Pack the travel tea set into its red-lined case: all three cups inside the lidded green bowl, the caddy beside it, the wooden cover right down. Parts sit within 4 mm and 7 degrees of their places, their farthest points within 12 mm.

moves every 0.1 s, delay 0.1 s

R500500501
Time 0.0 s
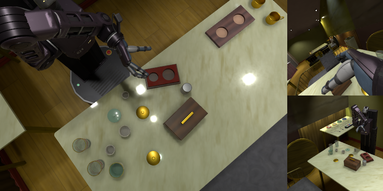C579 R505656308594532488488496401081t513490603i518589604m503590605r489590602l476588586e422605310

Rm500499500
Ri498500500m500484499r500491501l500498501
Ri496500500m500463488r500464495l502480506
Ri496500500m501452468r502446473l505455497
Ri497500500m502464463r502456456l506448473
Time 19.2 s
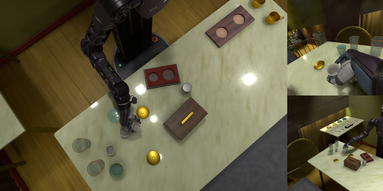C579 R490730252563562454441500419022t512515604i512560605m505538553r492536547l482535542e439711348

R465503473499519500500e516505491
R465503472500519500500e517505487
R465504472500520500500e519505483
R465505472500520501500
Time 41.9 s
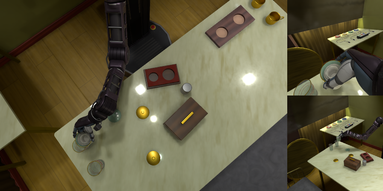C579 R438706242490567426401504516047t513499605i513579607m505538553r491536547l482535543e475701334

R533506532500485500500e523523535
R537507534500483500500
R537508534500482500500
R538509534499481500500e500521542
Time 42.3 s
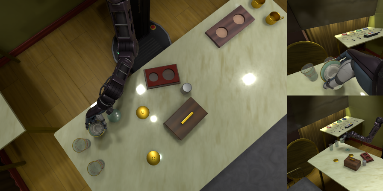C579 R454710256509567426400504492047t512499605i513579607m505538553r491536547l482535543e485713353

R538509534499481500500e492519542
R539509534500481500500e491515541
R539509534501481500500e494511539
R539508534500482500500e486510538
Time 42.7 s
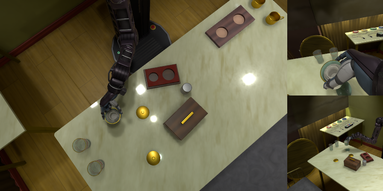C579 R470714270528566430406503466047t512499605i513579607m505538553r491536547l482535543e483719370

R539509534500481500500e478508536
R539509533500481500500e477505534
R539509533500481500500e471502529
R540509533500481500500e459499523
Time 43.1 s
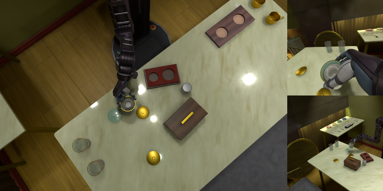C579 R484717282543566438416503445047t512499605i513579607m505538553r491536547l482535543e477722381

R539510533500481500500e451496515
R539510533501481499500e451493507
R539511533501481499500e454491499
R540511533501481500500e464491497
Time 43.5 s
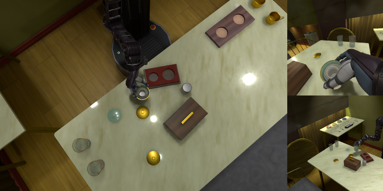C579 R500721296557566452433503425047t512499605i513579607m505538553r491536547l482535543e460720389

R540512533500481500500e479494501
R540512533500481500500e490497504
R539512533500481500500e495498504
R536512530501482500500e497499502
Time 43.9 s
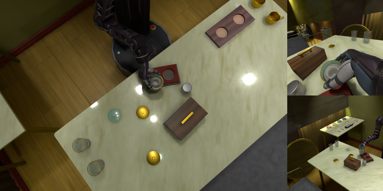C579 R517725311568566468456503410047t512499605i513579607m505538553r491536547l482535543e450718389

R533512527501484500500e499500500
R526511521500488500500e500500498
R519509516500491500500t503516501i500484501
R511507509500494500500
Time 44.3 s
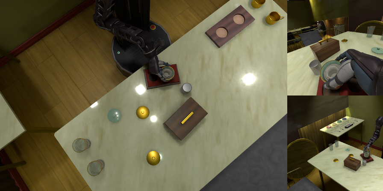C579 R531730322573566484476503403047t512499605i513579607m505538553r491536547l482535543e450718390

R506504505
hold
R501501501
R500500500
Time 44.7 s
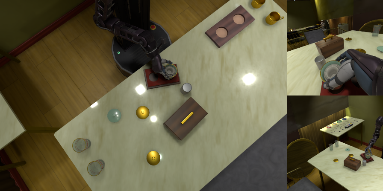C579 R534732325574566488481503402047t513499605i511579606m505538553r491536547l482535543e451718390

hold
hold
Rt500516501i502484502
R501500500
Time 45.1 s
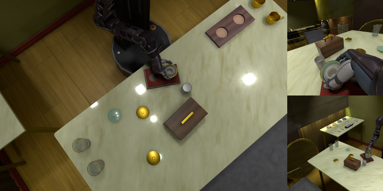C579 R534732325574566488481503402047t513499605i511579606m505538553r491536547l482535543e450718390

R501501499
hold
hold
hold
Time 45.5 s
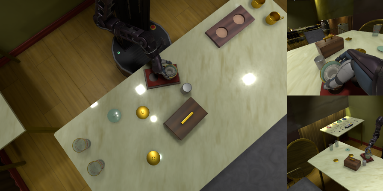C579 R534733324574566488481503402047t512498605i513578607m505538553r491536547l482535543e451718390

R500503502501500499500
R500507503502500497500
R500511502
R500512501
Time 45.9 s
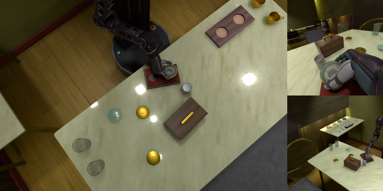C579 R534734325575565489481505402047t512498605i513578607m505538553r491536547l482535543e450718391

R500512501
R501511501t502513501i500489501
R501507500t501504501i500496501
R501503500t500499500i500501500
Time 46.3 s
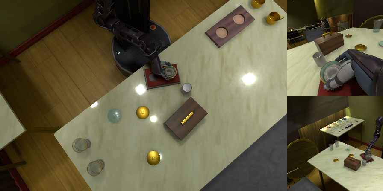C579 R534740325576565489482505402048t512497605i512578607m505538553r491536547l482535543e450718393

Rt499497500i500503500
R501501501t499497499
Rt500498500
Ri500502500
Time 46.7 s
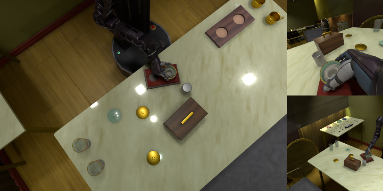C579 R534740325576565489481505402053t511494604i513580607m505538553r491536547l482535543e450718393

hold
hold
Rt500498499i500504499m500499504r500500501l500500502
Rt501497499i500505498m500500505r500498505l500499502
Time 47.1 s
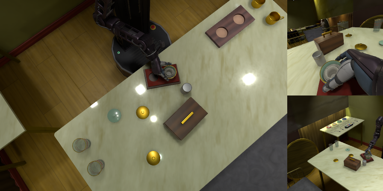C579 R534740325576565489481505402054t512493604i513582606m505538554r491536547l482535543e450718393

Ri500505498m500500505r500499504l500498505
Ri500503499m500500505l500499503
Ri500504499m500499504r500500502
Rm500499504l501500501
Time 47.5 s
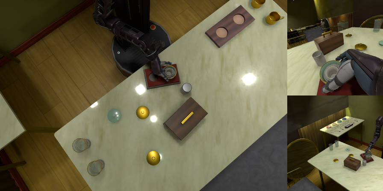C579 R534740325576565489481505402058t513491603i513585605m505537560r492534552l481533547e450718393

Ri500503499r500500502l501500501
Rr500500502
R500499500l500500501
R498492499r500500502l500500501
R495483497500501500500t500505501i500497501l500500502
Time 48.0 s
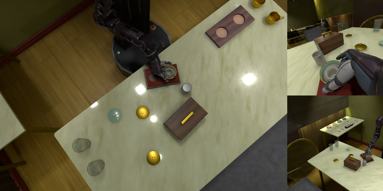C579 R533740325576565489481505402059t513491603i513588604m505536563r492534554l482533548e450718392

R482481490499505500500t500516501i500488501
R468485482499508500500e482493497
R459491477499510500500t500512500i500488500e477491497
R456496475499511500500t500511500i500489500e478490500
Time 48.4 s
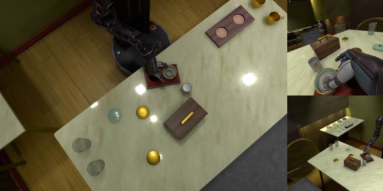C579 R524733320575564483474505404039t513505605i513577605m505536563r492534555l482533550e443715391

R455499474498512500500t500506500i500488500e482491503
R456500474498512499500t500506500i500495500e484492503
R456502475498512500500i500495500e486493503
R456503475499512500500e488493502
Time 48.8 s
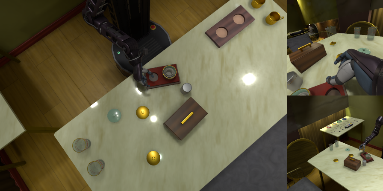C579 R507732310572563471460503408026t513512605i513566605m505536563r492534555l482533550e437712392

R456503475499512500500t500499500i500498500e491494501
R456503474498512500500t500506499i500493499m500500499r500500499l500500499e492495499
R456504474498512500500t500501500i500498500m499500500r500499500l501500500
R456504474498512500500t500501500i500501500
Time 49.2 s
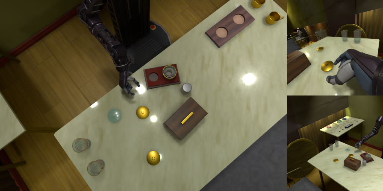C579 R488734298566562458446502416023t513514604i513563605m505536562r492534555l482533550e433710392

R457505474499512500500l500500501
R458505474499512500500i500502500e498499491
R460506474499511500500e499499489
R463507475498510500500e501501487
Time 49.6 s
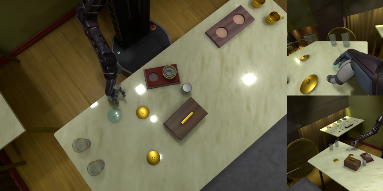C579 R467736286558561445431501428022t513515604i513563605m505536562r492533556l482533550e431708388

R472508479499509500500e503503489
R481507484499507500500
R490505490
R497504495
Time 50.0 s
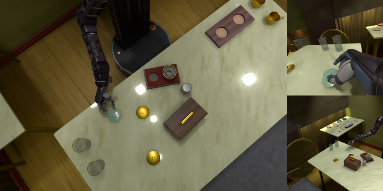C579 R456739277552559438423500436022t513515604i513563605m505536562r492533556l482533550e432710384

R500502498500501500500
hold
hold
R505509496t500504500i500497500m501500500
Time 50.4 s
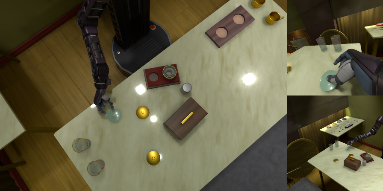C579 R455740276551559438423500436022t513515604i513563605m505536562r492533556l482533550e433710383

R509518492t500505500i500495500
R511522489t500505500
R510520489i500496499l501500499
R509517491t501508498i501492498m500500498r500501498l501500498
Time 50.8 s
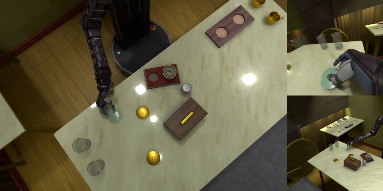C579 R458747273551559438423500436015t513520604i513559605m506536562r492533556l482533550e440713379

R507512493t500502500i500498500m499500500r500501500l501500500
R504508496t500505499i500495499m500500499r500500499l500500499
Rt499501501i499499501m500500501r500500501l500500501
Rt500502501
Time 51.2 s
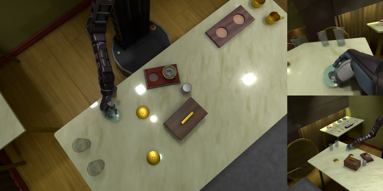C579 R460752270551559438423500436009t513524604i513555605m505536562r492534555l482533549e443715377

R500500501t500502501i500499501
Rt500504500i500496500
R501500500t500505500i501495500
Rt500502500i500498500
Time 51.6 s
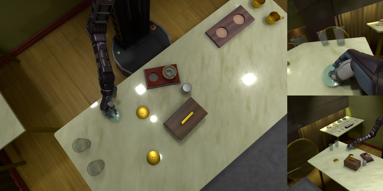C579 R460752270551559438423500436006t513526605i513553605m505536562r492534555l482533550e443715377

Rt500506498i501494498
Rt501512496i502489496m500500498r500500497l500500498
Rt501516494i502486494m500500497
R501497501
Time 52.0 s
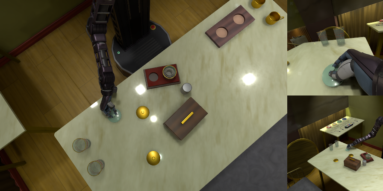C579 R460752270551559438423500436003t513528605i513551605m505536561r492534554l482533549e443715377

R502487502i502486495m500500497r500500498l501500498
R505476504500498500500t502515495m500500497r500500498e485493502
R514467510500495500500r500500498l501500498e479490505
R525465518500492500500e479489508
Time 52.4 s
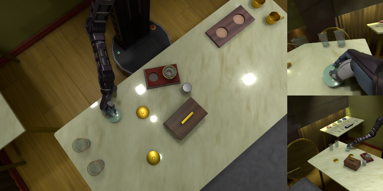C579 R461747271552559438423500436003t512529604i513552605m505537558r492534552l483533547e441714378

R534470525500489500500m500500497r500500498l500500498
R539477529500486500500
R542484530500485500500
R543488531500485500500m500501498r500501498l500501498
